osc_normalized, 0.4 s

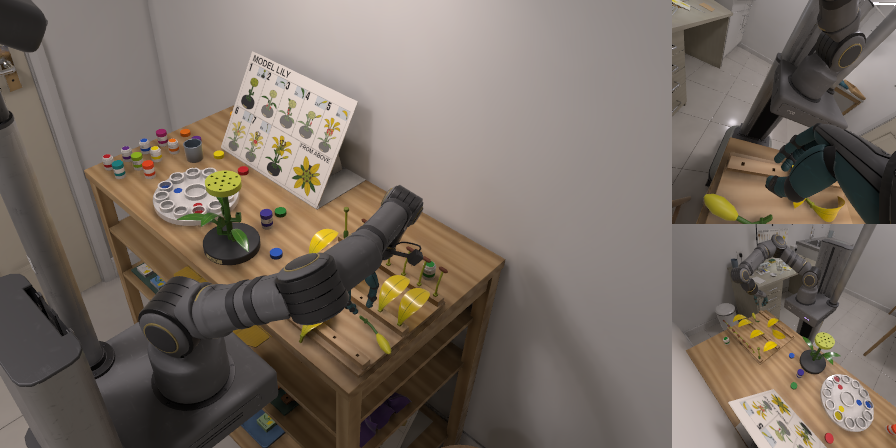R 377 -117 128, 1 -19 -98, -88 46 -9, 17, tips 12 24 104, 18 55 105, 3 54 106. Base. Camera -238 -669 1022, 54 55 -64, 71 -70 0

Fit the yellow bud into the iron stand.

[0.111, -0.210, -0.206, 0.351, -0.007, 0.077, 0.57, 0.000, 0.000, 0.000, 0.000, 0.000, 0.000, 0.000, 0.000, 0.000, 0.000, 0.000, 0.000]
